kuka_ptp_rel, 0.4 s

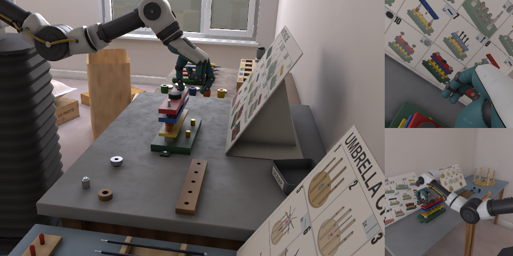R joints 57 8 62 2 -79 5, 693 -316 928, -1 0 -100, 99 -17 -1, 42, tips 11 16 125, 24 73 126, 7 73 126, -10 40 66, -21 39 60. Torso joints 307. Base. Camera 676 -1300 1232, 2 92 -40, 100 0 3

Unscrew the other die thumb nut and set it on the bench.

PTP_REL {A1 -3.05, A2 -2.77, A3 6.43, A4 -2.64, A5 -3.30, A6 1.51}
GRIP(33.6)
SET_thumb({thumb_x 2.0, thumb_y 3.0, thumb_z -0.7})
